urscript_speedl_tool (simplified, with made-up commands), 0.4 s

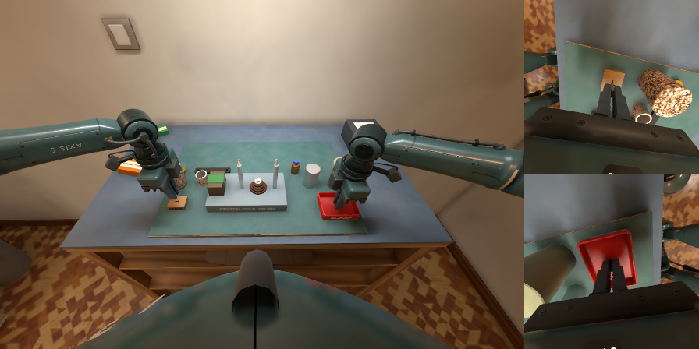R 214 456 326, 0 100 0, 1 0 -100, 6. L -246 431 340, 1 100 0, -1 0 100, 6. Base. Head -1 46. Camera 496, 0 72 69, 100 0 0

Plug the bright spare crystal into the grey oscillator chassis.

right: speedl(in_tool([0.000, 0.000, 0.000, 0.00, 0.00, 0.00]), a=5)
right: rq_move(200)
left: speedl(in_tool([0.000, 0.000, -0.041, 0.00, 0.00, 0.00]), a=5)
left: rq_move(255)
set_base([0.000, 0.000, 0.000])
set_head([0.00, 0.00])
